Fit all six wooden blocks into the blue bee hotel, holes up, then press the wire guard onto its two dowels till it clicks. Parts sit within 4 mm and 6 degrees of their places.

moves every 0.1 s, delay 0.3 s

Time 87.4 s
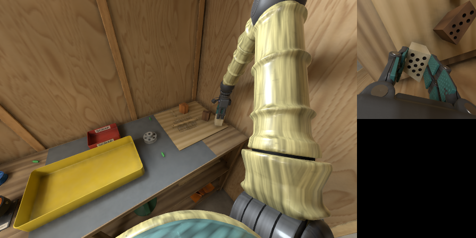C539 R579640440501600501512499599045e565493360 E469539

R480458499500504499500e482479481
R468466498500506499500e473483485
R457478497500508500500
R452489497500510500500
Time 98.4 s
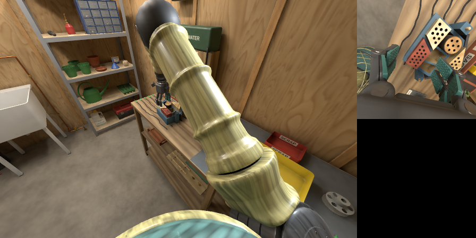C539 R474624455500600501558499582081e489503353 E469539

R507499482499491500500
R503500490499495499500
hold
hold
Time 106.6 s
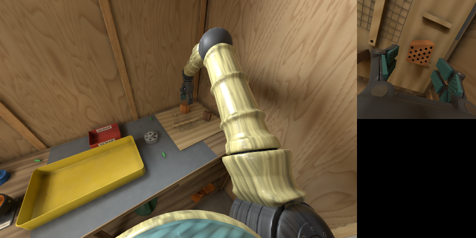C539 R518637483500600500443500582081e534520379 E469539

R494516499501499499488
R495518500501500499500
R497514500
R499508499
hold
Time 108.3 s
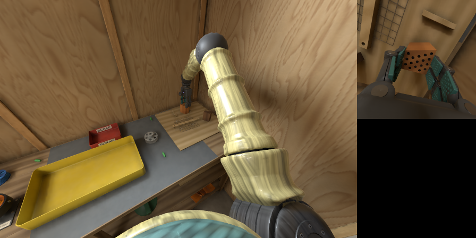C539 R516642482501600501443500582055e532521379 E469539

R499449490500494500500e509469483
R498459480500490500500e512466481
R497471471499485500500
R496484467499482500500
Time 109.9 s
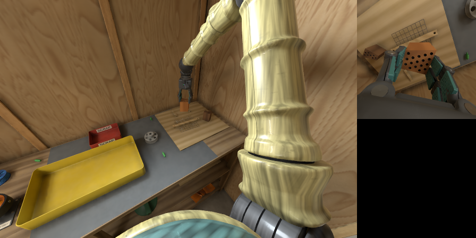C539 R513612443500600501402500521055e549483352 E469539

hold
hold
R499499499 B500500503
B500500510
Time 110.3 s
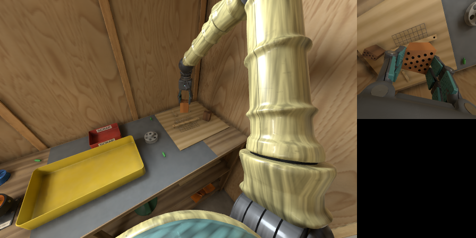C539 R512611442500600501402500518055e550482352 E469539

B500500518
B500500526
R498499499 B500500533
R498499499 B500500539
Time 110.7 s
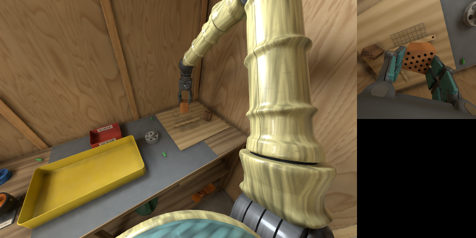C539 R512611442500600501402500518055e549482352 E469539

R498499499 B500500546
R498499500 B500500552
B500500558
B500500563
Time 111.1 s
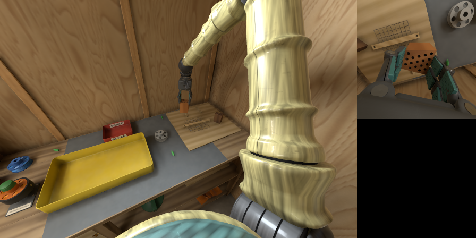C539 R512611442500600501402500518055e550482352 E469539

B500500568
R498499499 B500500572
R498499499500499500500 B500500576
B500500579
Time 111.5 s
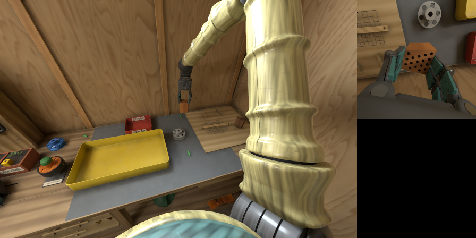C539 R512611442500600501402500518055e546482353 E469539

B500500581
B500500582
B500500583
B500500584
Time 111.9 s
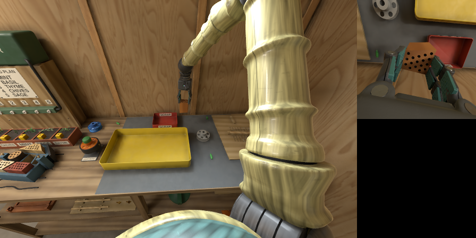C539 R512611442500600501402500517055e550483352 E469539

B500500583
B500500582
B500500581
B500500578
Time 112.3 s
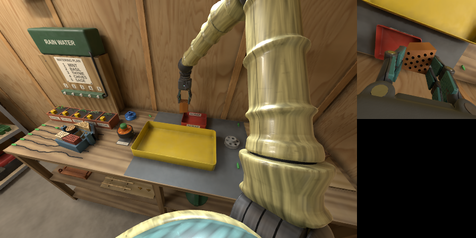C539 R511611442500600501402500517055e546483353 E469539

B500500575
B500500571
B500500567
B500500562
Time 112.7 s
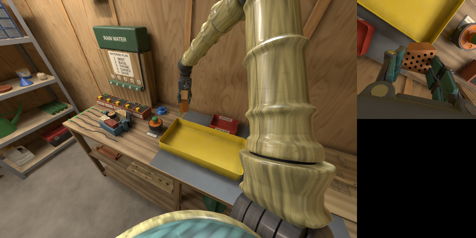C539 R512611442500600501402500517055e546483353 E469539

B500500557
R501499499 B500500551
B500500545
B500500538
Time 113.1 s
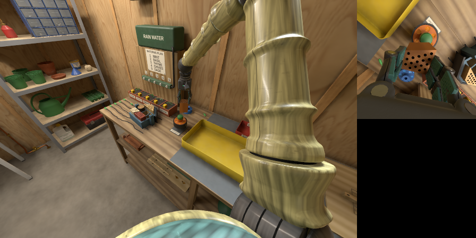C539 R512611442500600501402500517055e547483353 E469539

R501499499 B500500531
B500500524
R501499500 B500500517
R502499500500501500500 B500500509
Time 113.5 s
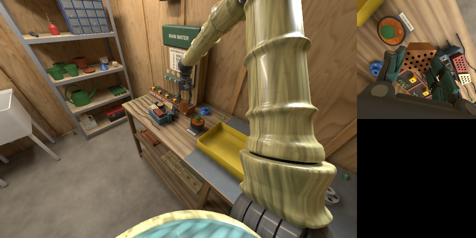C539 R512611442500600501402500517055e549482352 E469539

hold
hold
R496500504500496500500
R490501510500492500500
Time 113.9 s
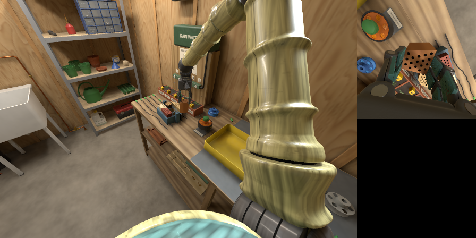C539 R512611442501600501402500518055e550482352 E469539

R486503516500489500500
R483503520500486500500
R481504523500484500500
R479504524501483500500
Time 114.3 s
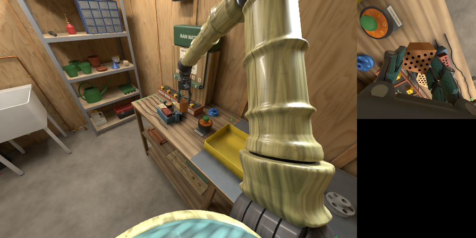C539 R510612445501600501401500510055e549486356 E469539

R479504524501482501500
R479504524500482501500
R480504524500483500500
R478505524501483500500
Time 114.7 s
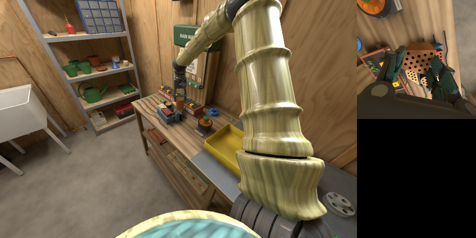C539 R501614455501600501401501486055e547495363 E469539

R478505523501483500500e492525517
R481507521501484500500
R487516516500488501500
R491525510500492501500
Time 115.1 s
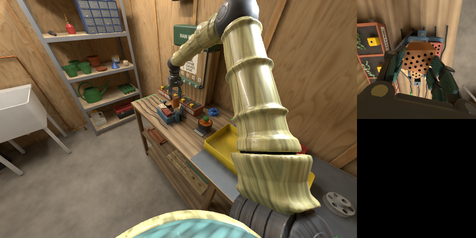C539 R492616466500600500408501460055e542506371 E469539

R495528504
R498523501501499500500
R500513498
R500503498
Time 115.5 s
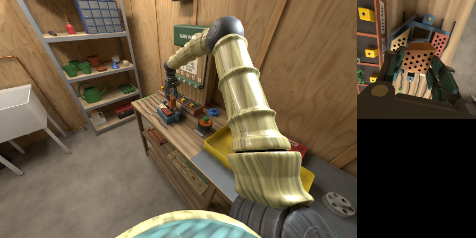C539 R487623472500600500416500446055e540514376 E469539

hold
hold
R500503500
R500507500
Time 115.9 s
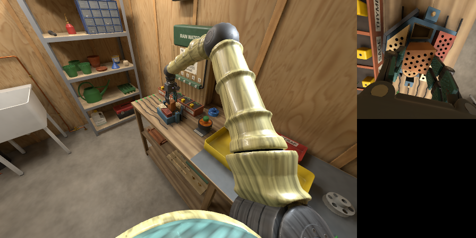C539 R487630472500600501416500445055e538517378 E469539

R500510499500501500500
R500510499
R500514499
R500518500
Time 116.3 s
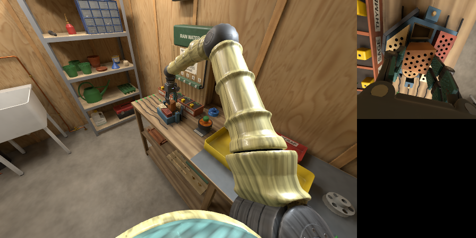C539 R487632472500600501416500445055e538518378 E469539

R500517500
R499512500
R499505499
hold
